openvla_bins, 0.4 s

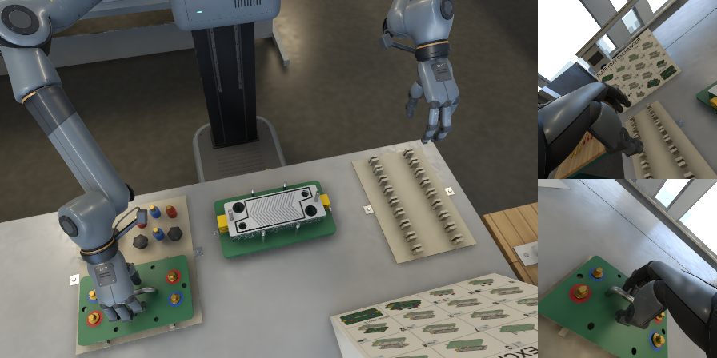R -287 248 725, 2 50 86, 25 84 -49, 37, tips 17 20 124, 26 73 125, 6 74 124, -15 74 121. L 332 -120 735, 3 66 75, -24 -73 64, 67, tips 16 -5 124, 27 -88 125, 6 -88 125, -13 -40 67. Base. Camera 803, 2 -52 -86

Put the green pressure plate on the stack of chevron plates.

128 128 128 128 128 128 65 128 133 128 127 122 128 128 123 128 128 122 128 128 128 128 128 128 128 178 128 128 128 128 128 128 128 128 128 128 128 128 128 128 128
